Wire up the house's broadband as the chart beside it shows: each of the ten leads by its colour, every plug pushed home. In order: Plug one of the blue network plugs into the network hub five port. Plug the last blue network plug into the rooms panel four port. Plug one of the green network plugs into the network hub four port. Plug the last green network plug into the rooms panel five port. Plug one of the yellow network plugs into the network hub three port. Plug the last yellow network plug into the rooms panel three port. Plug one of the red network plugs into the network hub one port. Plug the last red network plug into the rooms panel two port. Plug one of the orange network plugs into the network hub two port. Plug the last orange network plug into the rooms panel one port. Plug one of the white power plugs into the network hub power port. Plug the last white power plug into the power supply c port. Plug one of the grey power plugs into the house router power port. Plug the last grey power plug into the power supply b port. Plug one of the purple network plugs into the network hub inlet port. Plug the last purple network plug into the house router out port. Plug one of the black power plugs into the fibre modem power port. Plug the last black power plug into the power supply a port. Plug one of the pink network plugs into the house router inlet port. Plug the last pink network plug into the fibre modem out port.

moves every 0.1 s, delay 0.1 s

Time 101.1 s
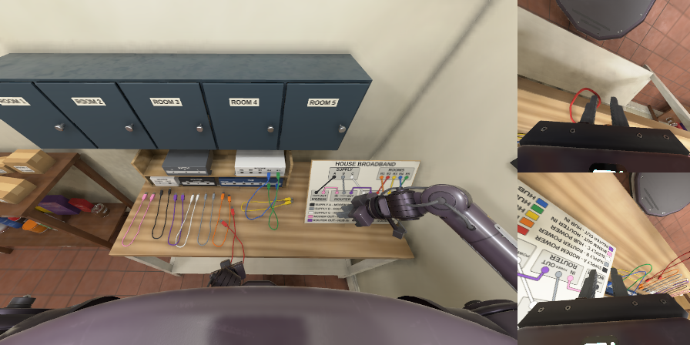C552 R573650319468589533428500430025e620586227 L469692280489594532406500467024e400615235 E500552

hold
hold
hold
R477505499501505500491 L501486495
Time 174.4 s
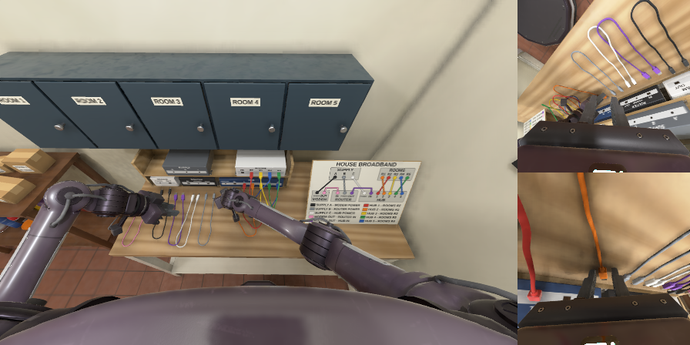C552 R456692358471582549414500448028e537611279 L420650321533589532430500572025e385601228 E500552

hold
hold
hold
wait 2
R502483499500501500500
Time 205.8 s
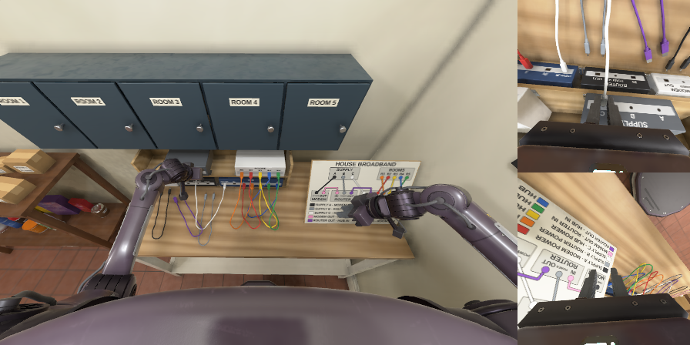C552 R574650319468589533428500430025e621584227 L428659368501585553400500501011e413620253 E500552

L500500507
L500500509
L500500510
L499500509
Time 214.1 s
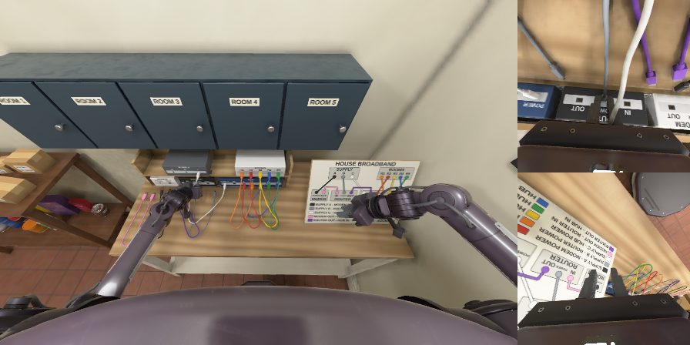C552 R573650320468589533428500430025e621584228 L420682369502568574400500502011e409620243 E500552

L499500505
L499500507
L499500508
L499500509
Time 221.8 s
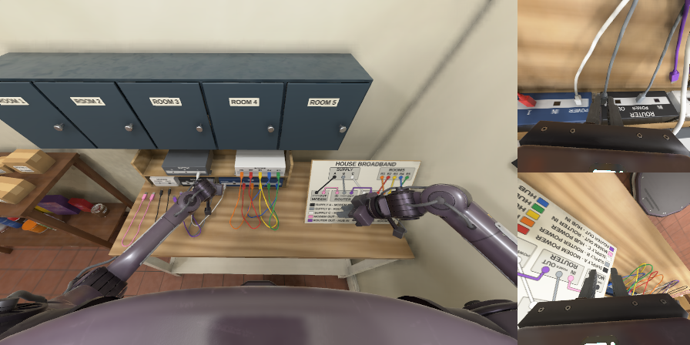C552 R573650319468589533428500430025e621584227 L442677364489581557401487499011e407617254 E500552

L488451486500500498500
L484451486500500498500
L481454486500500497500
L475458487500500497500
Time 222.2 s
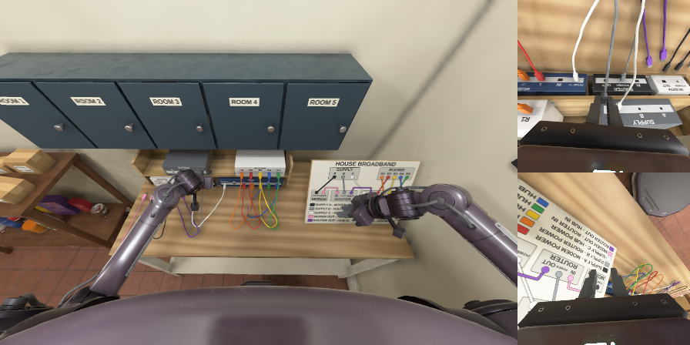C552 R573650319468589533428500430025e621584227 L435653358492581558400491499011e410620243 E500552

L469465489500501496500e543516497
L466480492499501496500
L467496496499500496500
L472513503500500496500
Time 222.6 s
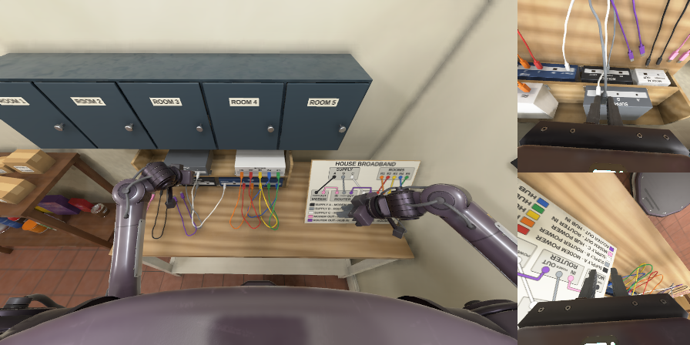C552 R573650320468589533428500430025e621584228 L423644355497582557400495501011e423625242 E500552

L477526508500500497500
L481529511500500498500
L487525514
L493517515500500499500
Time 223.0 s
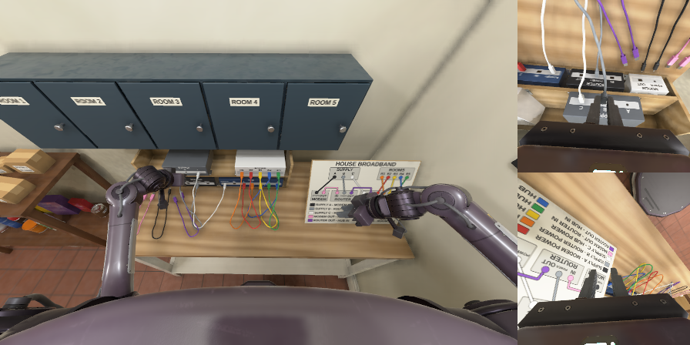C552 R574650319468589533428500430025e621584227 L414654359500582557400500501011e420624243 E500552

L497509513
L499504509
L500501505
L500499502
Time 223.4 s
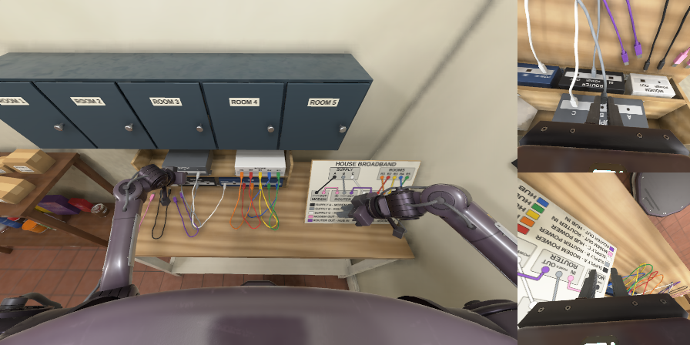C552 R574650319468589533428500430025e621584227 L413659364500582557400500501011e417622246 E500552

hold
hold
L500499504501501500500
L501498508
L501498509
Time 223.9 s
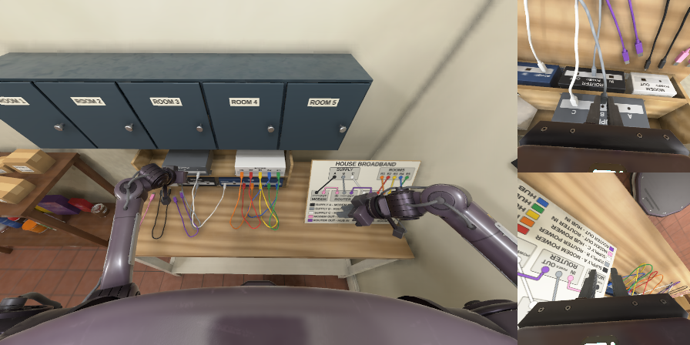C552 R573650319468589533428500430025e621584227 L413658365501582557400500501011e416622248 E500552

L500499507
L500499505
L501498506
L501499508
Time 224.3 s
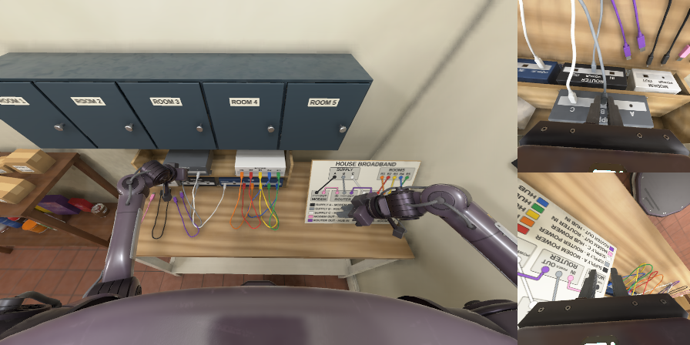C552 R574650319468589533428500430025e621584227 L413658369501582557400500501011e416621252 E500552

L501499510
L500499511
L500499510
hold
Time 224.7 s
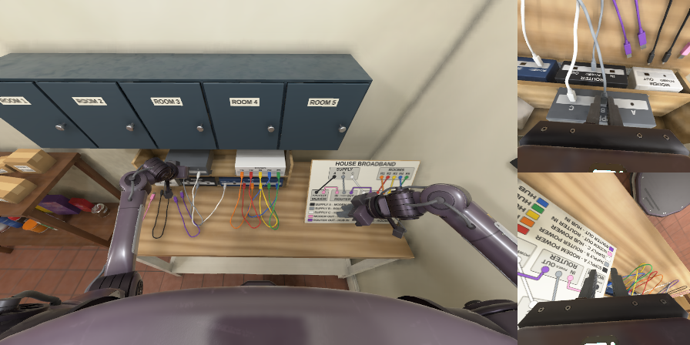C552 R574650320468589533428500430025e621584229 L413658371501583556400500502011e416621255 E500552

hold
L500498507
L501498506
hold
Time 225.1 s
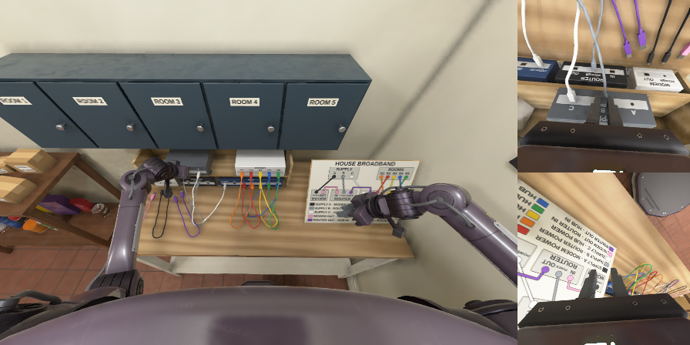C552 R574650320468589533428500430025e621584229 L413658371501583556400500502011e416621255 E500552

hold
L500499502502501499500
L500500499501501500514
L500500498500500500511
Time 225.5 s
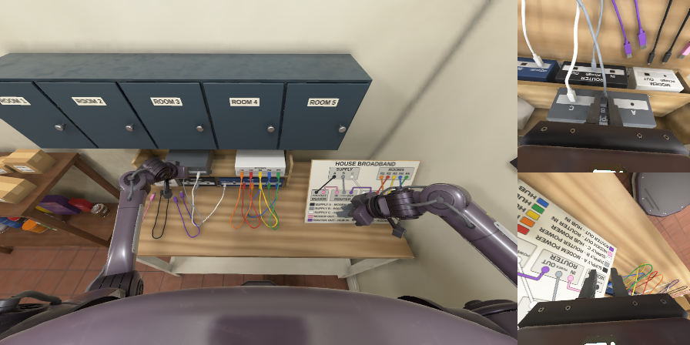C552 R574650320468589533428500430025e621584228 L413658371501583556400500502011e416621254 E500552

hold
hold
hold
hold
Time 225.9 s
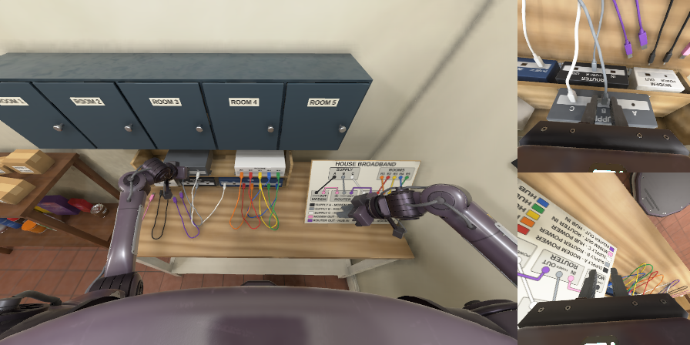C552 R573650319468589532428500430025e621584227 L413659370501583556400500502022e416621253 E500552

L499499499
hold
hold
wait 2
L499486489501499500500
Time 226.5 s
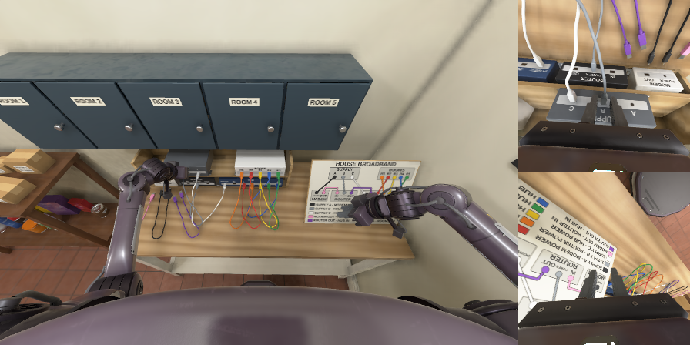C552 R574650319468589533428500430025e621584227 L413659370501583556400500502022e416621253 E500552

L498473480502498500504
L496470474503495500500
L493475473504491500500
L490487475506488501500
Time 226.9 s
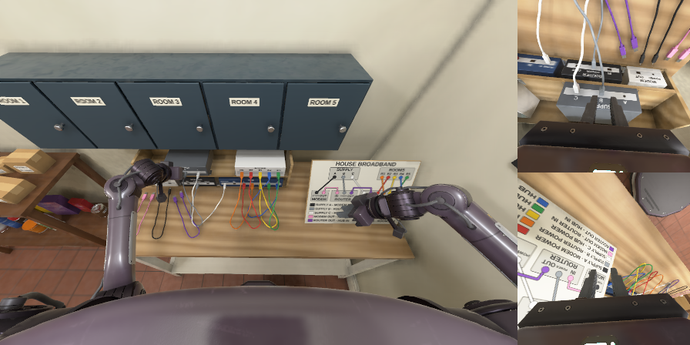C552 R574650319468589533428500430025e621584227 L411648361497581559400500496026e419623248 E500552

L487500479507486501500
L487515485508486501500
L488527491508486501500
L489537497507487502500
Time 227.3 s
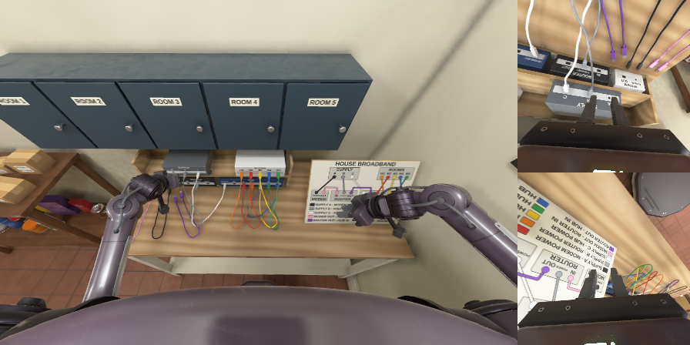C552 R574650320468589533428500430025e621584228 L407651354484574565403500476026e413622232 E500552

L491542502506489502500
L492541505505491502500
L494536507504493502500
L496527506502496501500
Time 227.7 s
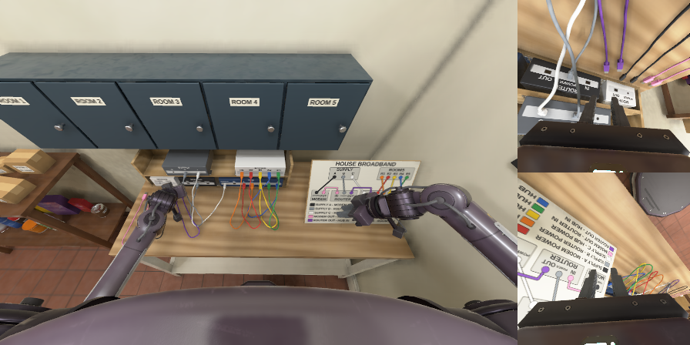C552 R574650320468589533428500430025e621584228 L403670356470568567408500460026e406618230 E500552

L498517504502498501500
L498507501
L499502499500499500500
hold
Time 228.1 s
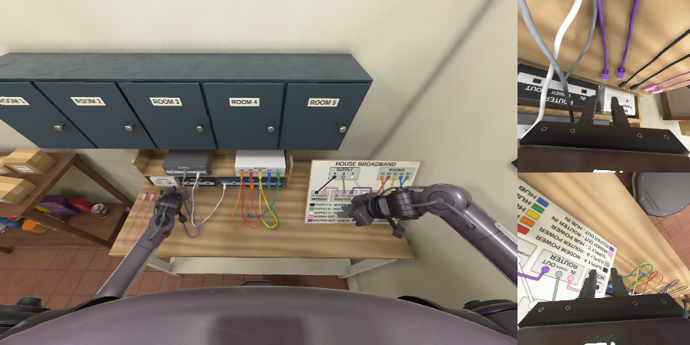C552 R574650319468589533428500430025e621584227 L402675357468567568409500458026e407619232 E500552

hold
L498513505
L495525510500499500500
L495527510500498500500
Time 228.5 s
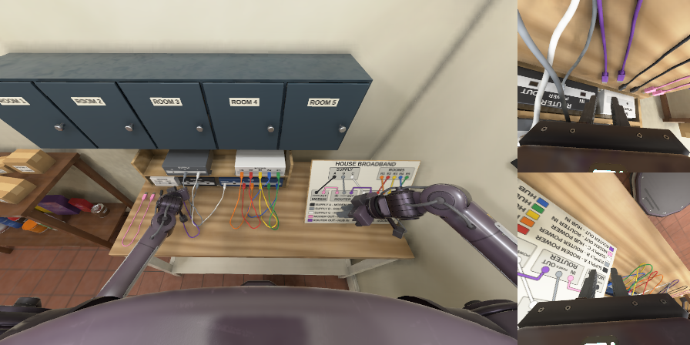C552 R574650320468589533428500430025e621584228 L401679359468567567410500457026e408620234 E500552

L496523507
L498520504500499499500
L498516501
L499511499
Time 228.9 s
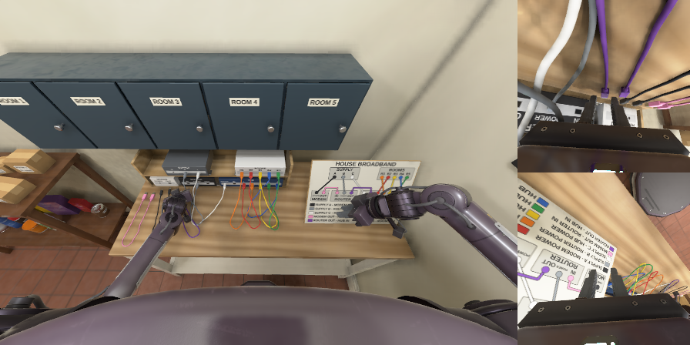C552 R574650319468589533428500430025e621584227 L400689362467567566411500455026e412621240 E500552

L500507499
hold
L499500500
L499500499500500501474
hold
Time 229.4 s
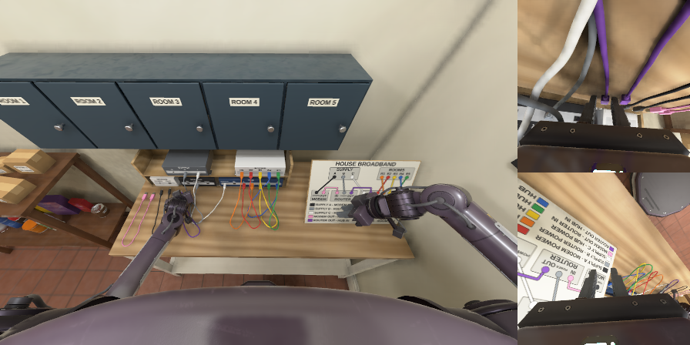C552 R573650319468589533428500430025e621584227 L400691362467567566411501455026e413622241 E500552

hold
hold
hold
hold
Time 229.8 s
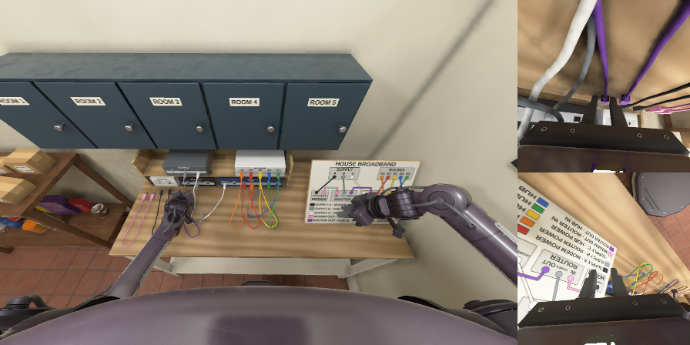C552 R574650319468589533428500430025e621584227 L400691362467567566411500455014e413622242 E500552

hold
hold
L499484497500501500500
L500469493500502500500e485495485
L500463486500504499500
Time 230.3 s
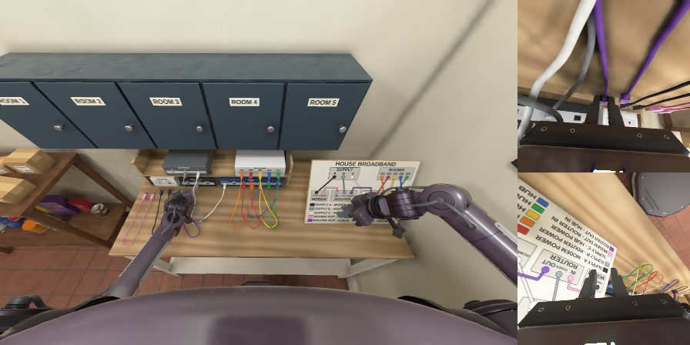C552 R574650319468589532428500430025e621584227 L400689361467567566410500456014e412621240 E500552

L502463479500508499500
L504461474500511500500
L507460471500513500500
L512460473500514500500
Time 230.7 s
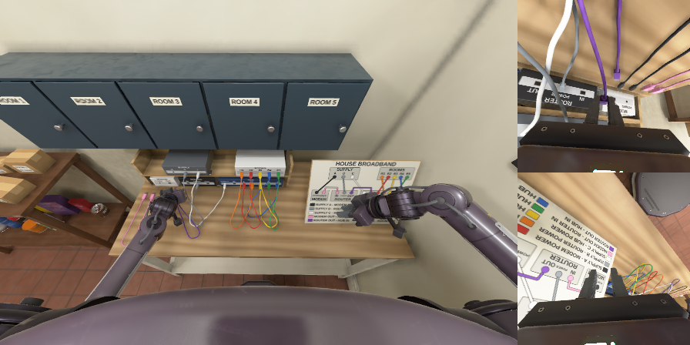C552 R574650319468589533429500430025e621584227 L401672353475567569406500466014e403617227 E500552

L518463477500514500500e486483475
L528470484500513499500e491488485
L537478489500511499500e496495493
L545487494500509500500
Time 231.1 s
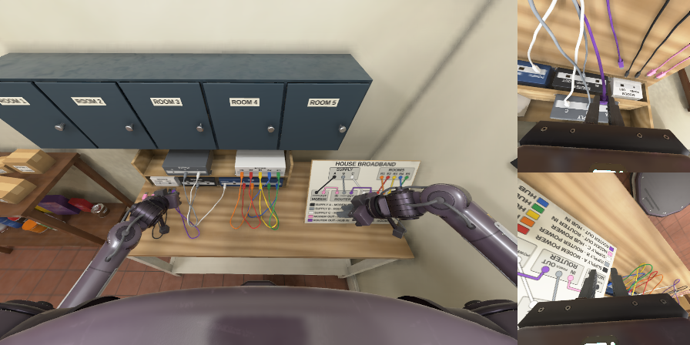C552 R574650320468589533428500430025e621584228 L410657344490567573401500486014e398610216 E500552

L551493498500508500500
L552496503500506500500
L551497508500505500500
L550497514500504499500
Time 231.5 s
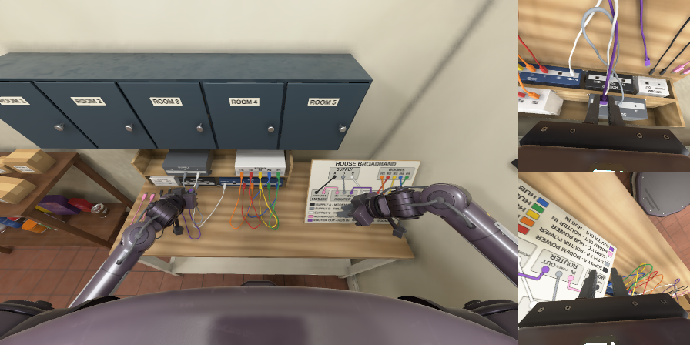C552 R574650320468589533428500430025e621584228 L431653343498568574400500497014e399612218 E500552

L549497518
L547497521
L544499522
L537505519
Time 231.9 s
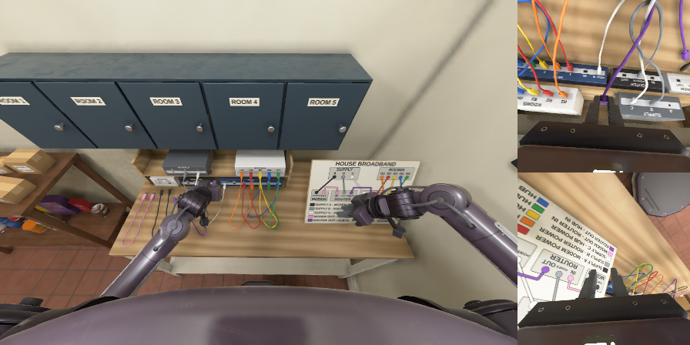C552 R574650320468589533428500430025e621584228 L452652351501568573400501501014e406619232 E500552

L528513514
L517522509
L509530505
L503535502e506501505
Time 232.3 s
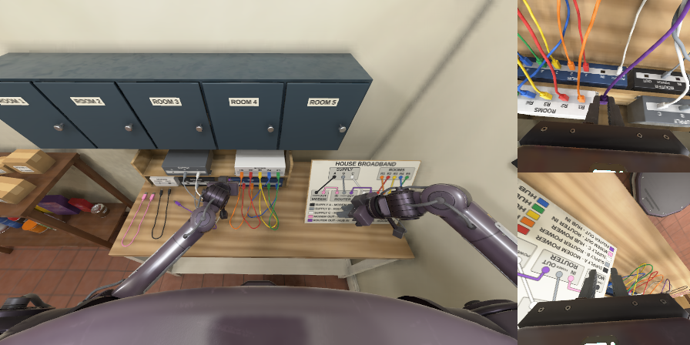C552 R573650319468589532428500430025e621584227 L465658358501568573400501501014e413622243 E500552

L500537501
L499534503
L500530504
L500523506
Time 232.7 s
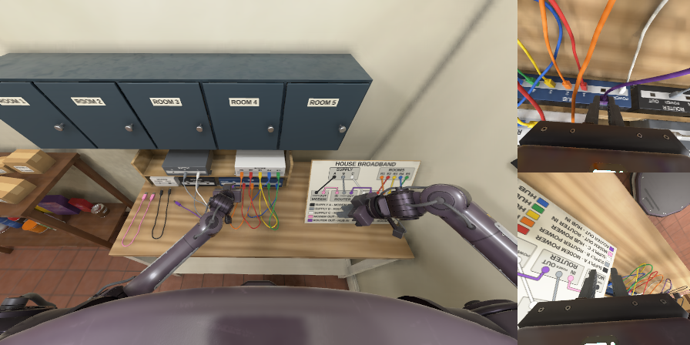C552 R573650319468589533428500430025e621584227 L466674360501568574400501501014e416623245 E500552

L499517506
L499510505500500500500
L498504504
L499501502
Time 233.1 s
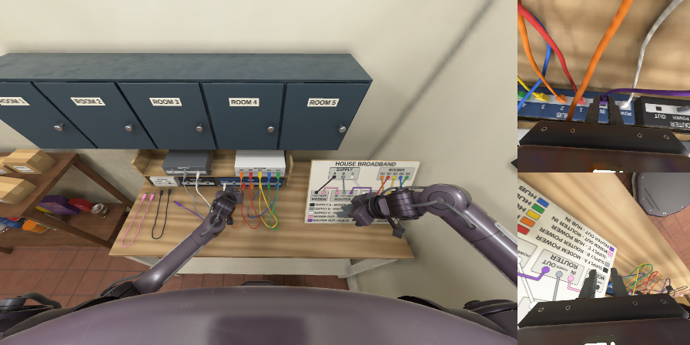C552 R573650319468589533428500430025e621584227 L466682362501568574400501501014e420623247 E500552

hold
hold
hold
L500499503
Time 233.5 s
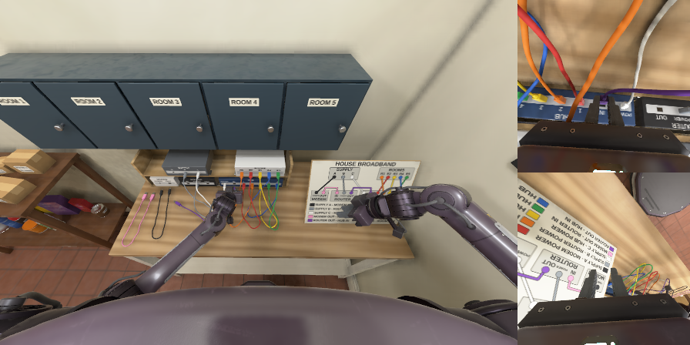C552 R573650319468589533428500430025e621584227 L466683363501568574400501501014e420623248 E500552

L500498506500499501500
L499498507
L499500507500500500500
L499499508
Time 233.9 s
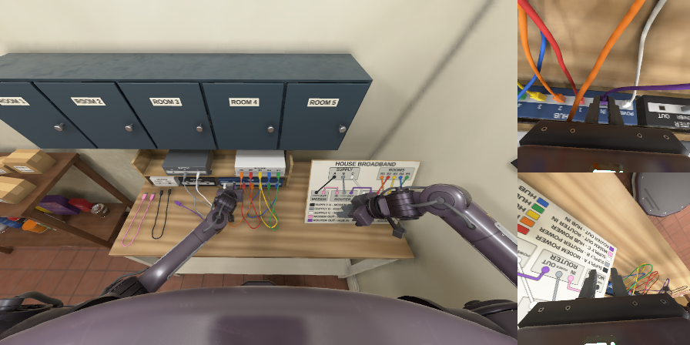C552 R573650319468589533428500430025e621584227 L467682365500568573400500500014e422623250 E500552

L499499508
L500499509
L500499510
L499500511
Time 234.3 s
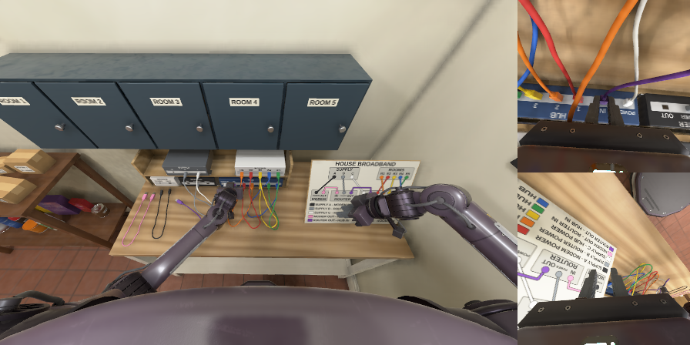C552 R573650320468589533428500430025e621584228 L466682369500568573400500500014e423623253 E500552

L499500511
hold
hold
L499499507
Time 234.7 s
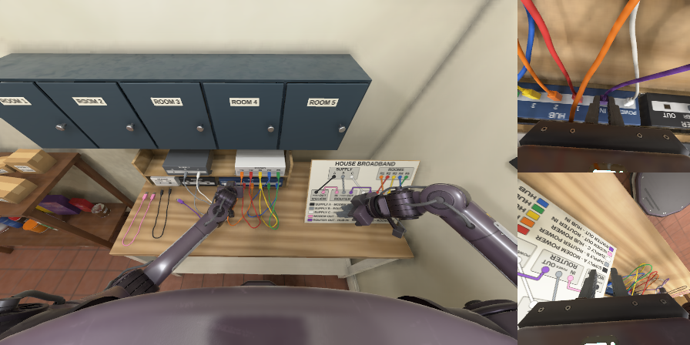C552 R573650320468589533428500430025e621584229 L467683371500568573400500500014e424623255 E500552

L499499505
hold
hold
hold
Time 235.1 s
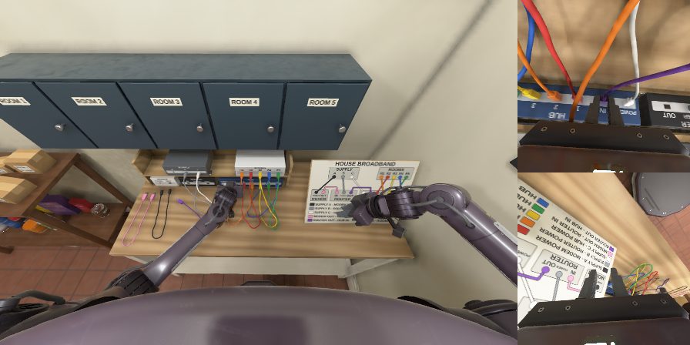C552 R574650320468589533428500430025e621584229 L466682370500568573400500500014e424623254 E500552

L500499502
L500499499500500500514
L500499498500500500511
hold
hold
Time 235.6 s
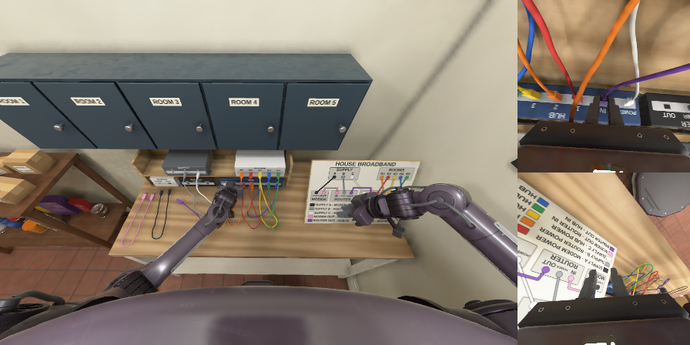C552 R573650319468589532428500430025e621584227 L466682369500568573400499500014e423623252 E500552

hold
hold
hold
hold
hold
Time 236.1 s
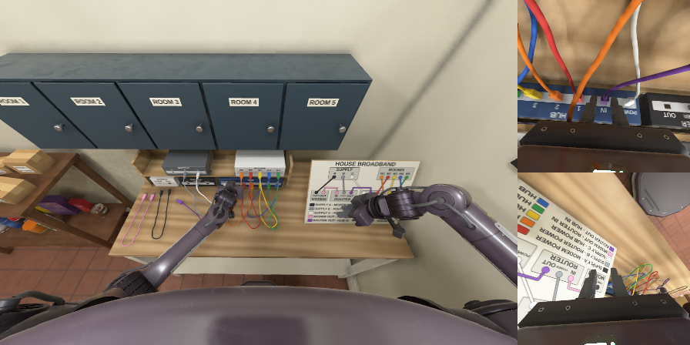C552 R573650319468589533428500430025e621584227 L467682369500568573400500500025e423623253 E500552

hold
L498499499
hold
L498500499
hold
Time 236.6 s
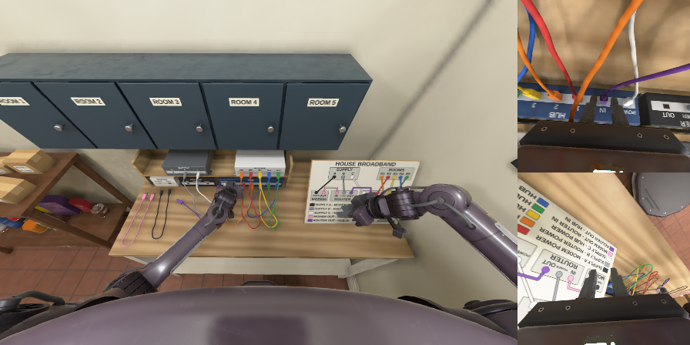C552 R573650319468589533428500430025e621584227 L466682369500568573400500500025e423623252 E500552

hold
L499488488
L499477477
L499471475
L499468479e484497489
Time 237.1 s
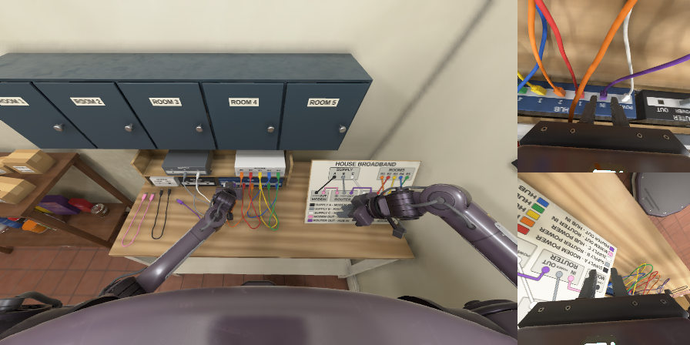C552 R573650319468589532428500430025e621584227 L466678364500568573400500500025e420623248 E500552

L499465484
L500464487
L499462490
L498462490
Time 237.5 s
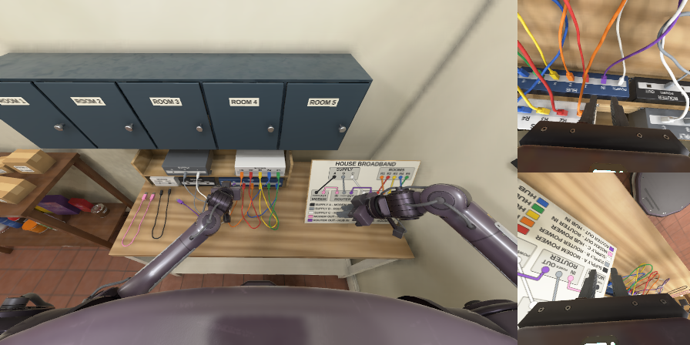C552 R573650320468589533428500430025e621584227 L466663357500568573400500500025e413622244 E500552

L495464489500498500500
L490467489500495500503
L482471488500492500500
L474476486500488500500
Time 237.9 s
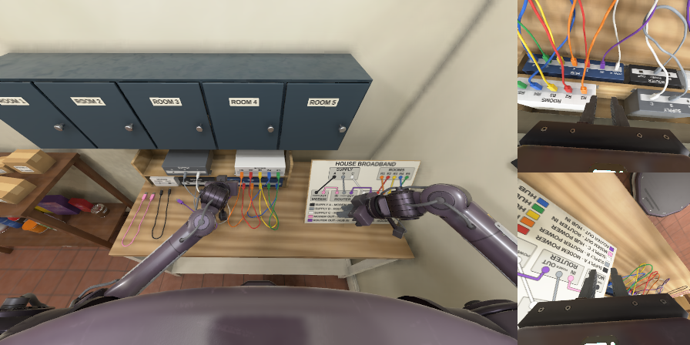C552 R573650320468589533428500430025e621584228 L464647352498568573400500497025e409620244 E500552

L468484485501485500500
L463492487501483500500
L460501490500482500500
L460508493500481501500
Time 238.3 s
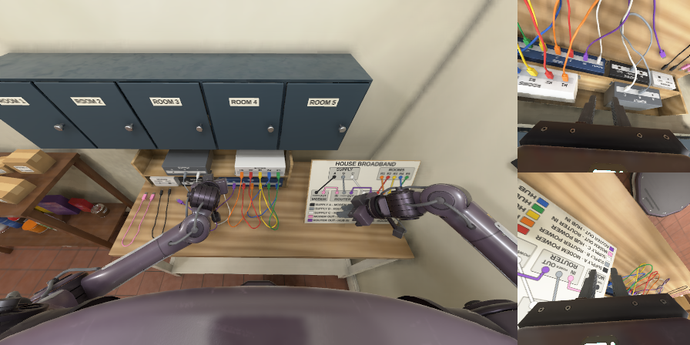C552 R573650320468589533428500430025e621584228 L451640346483568571403500477028e396610252 E500552

L460513495500481501500
L460516498500481501500
L462519497500482500500e495491506
L462520498501482500500e496496499
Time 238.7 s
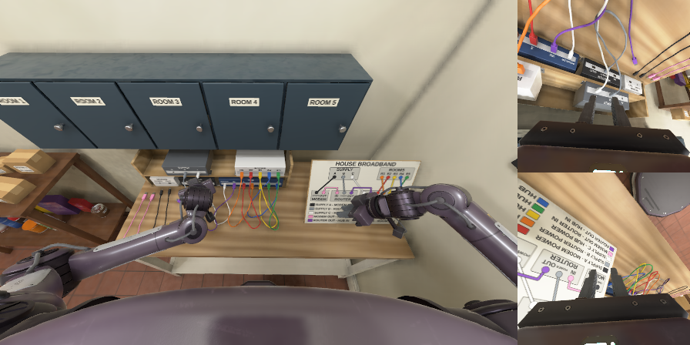C552 R574650319468589533428500430025e621584227 L435645344464568564413500451028e390601262 E500552

L463524500500483500500
L466528503500484500500
L470533505500485500500
L471536508501486501500
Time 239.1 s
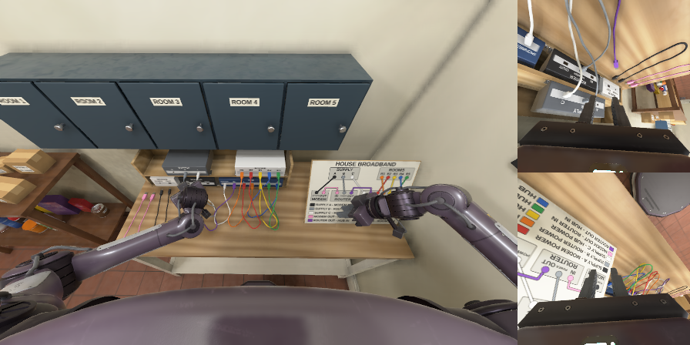C552 R574650319468589533428500430025e621584227 L419656345448568553429500430028e391603259 E500552

L474535508501488501500
L479530507500490500500
L486522505500493500500
L491514503500496500500
